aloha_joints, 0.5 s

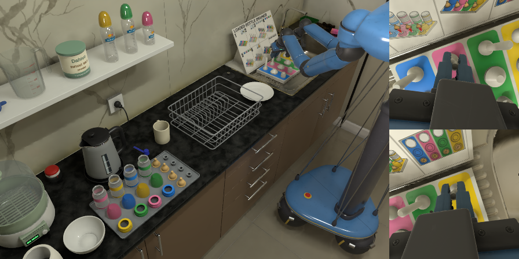R joints -6 45 56 1 -72 -2, 785 -143 82, 48 6 -88, 13 -99 0, 12. L joints -18 40 64 -3 -75 6, 737 10 83, 48 -11 -87, -22 -98 0, 12. Torso joints 671. Base. Camera -701 1406 1152, 66 -36 -66, -49 -87 -1
[-0.318, 0.707, 1.120, -0.047, -1.317, 0.096, 0.13, -0.098, 0.784, 0.978, 0.016, -1.258, -0.032, 0.12, 0.671, 0.000, 0.000, 0.000]

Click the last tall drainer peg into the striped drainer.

[-0.318, 0.705, 1.124, -0.047, -1.322, 0.096, 0.38, -0.097, 0.788, 0.977, 0.020, -1.269, -0.031, 0.38, 0.671, 0.000, 0.000, -0.001]
